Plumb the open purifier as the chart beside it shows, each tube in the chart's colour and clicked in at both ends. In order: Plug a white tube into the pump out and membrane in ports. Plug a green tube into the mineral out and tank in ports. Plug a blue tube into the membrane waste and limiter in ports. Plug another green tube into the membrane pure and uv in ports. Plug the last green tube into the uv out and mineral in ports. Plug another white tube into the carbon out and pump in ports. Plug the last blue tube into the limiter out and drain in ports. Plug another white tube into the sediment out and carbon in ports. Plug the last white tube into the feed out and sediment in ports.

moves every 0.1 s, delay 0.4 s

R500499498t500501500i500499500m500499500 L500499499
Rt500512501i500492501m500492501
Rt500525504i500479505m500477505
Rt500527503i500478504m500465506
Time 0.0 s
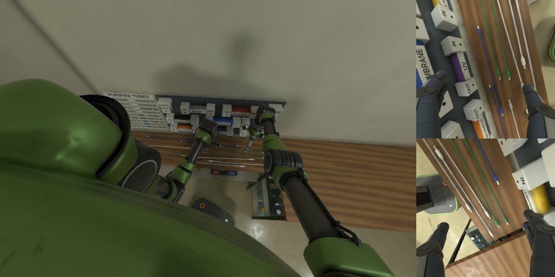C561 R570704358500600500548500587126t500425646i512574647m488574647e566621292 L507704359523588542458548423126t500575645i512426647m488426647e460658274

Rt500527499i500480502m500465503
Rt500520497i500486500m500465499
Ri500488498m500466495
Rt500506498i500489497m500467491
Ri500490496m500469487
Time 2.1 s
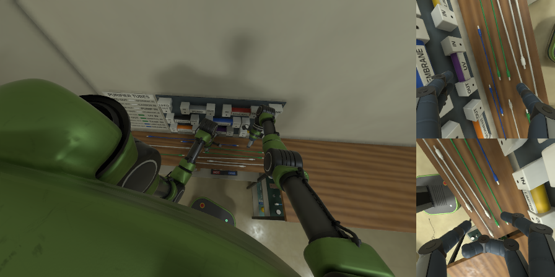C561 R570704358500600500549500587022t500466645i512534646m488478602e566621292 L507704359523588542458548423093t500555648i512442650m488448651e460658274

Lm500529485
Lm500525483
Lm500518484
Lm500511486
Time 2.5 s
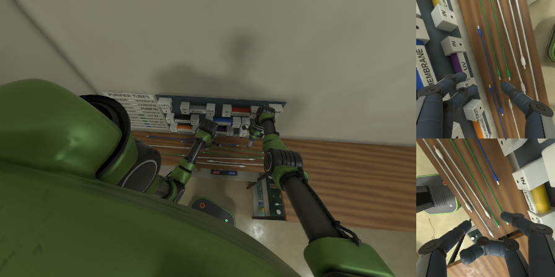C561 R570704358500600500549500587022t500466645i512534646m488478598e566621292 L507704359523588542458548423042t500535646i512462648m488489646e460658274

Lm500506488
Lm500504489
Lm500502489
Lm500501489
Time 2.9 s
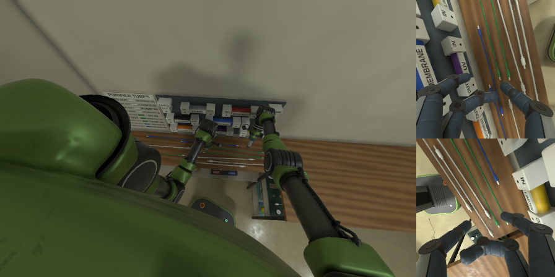C561 R570704358500600500549500587022t500466645i512534646m488478598e566621292 L507704359523588542458548423025t500534646i512466646m488517627e460658274

Lm500501489
L500499498m500500489
Lm500499490
L500499497m500499493
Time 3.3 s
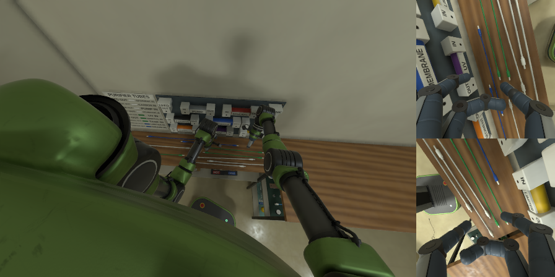C561 R570704358500600500549500587022t500466645i512534646m488478598e566621292 L507704359523588542458548423023t500534646i512466646m488522611e460658274

hold
hold
hold
R500501498 L500500499501500500500
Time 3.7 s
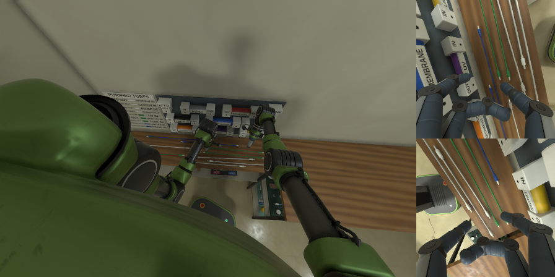C561 R570704358500600500549500587022t500466645i512534646m488478598e566621292 L507704359523588542458548423023t500534646i512466646m488522600e460658274

R501511496502502498500 L500506496502498499500
R502523493505505495500 L499512492504496499500
R504535485507508492500 L497519486505493499500
R505541477508510490500 L495522481506491500500
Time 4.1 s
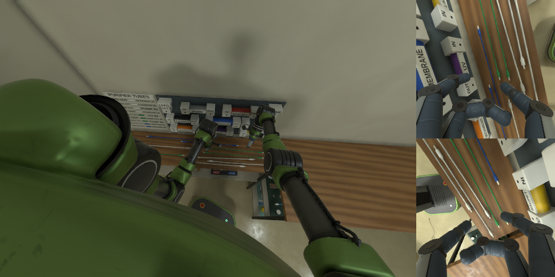C561 R570704358500600500549500587022t500466645i512534646m488478598e566621292 L507704359523587542458548423023t500534646i512466646m488522598e460658274

R507542465507511489500 L494522477505489501500
R509539455507512488500 L494521474503487503500
R509534446507512488500 L493519473502486503500
R509528440507512488500 L493518473501486504500
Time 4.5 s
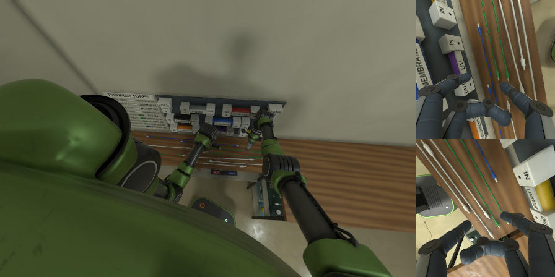C561 R571715354508599506555491583022t500466645i512534646m488478598e565628285 L506710355521585548463553423023t500534646i512466646m488522598e457658268

R508522436507512488500 L492518473501487503500
R508518434507511488500 L491518473501487503500
R507514432507511488500 L491519473502488502500
R507512432507511488500 L491519474502488502500
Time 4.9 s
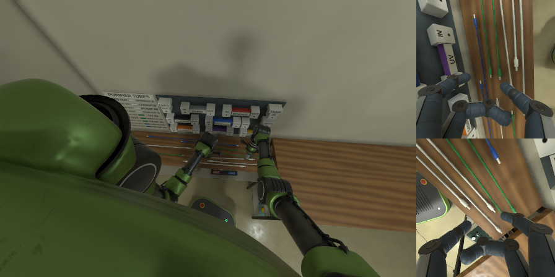C561 R574725341520597510562479575022t500466645i512534646m488478598e562645265 L504715349512584552472553420023t500534646i512466646m488522598e452657263

R507510432507511489500 L491519474503488502500
R507509432507511489500 L491519475503488502500
R507507432507510490500 L491519475503488502500
R506506432507510490500 L491519475502489501500
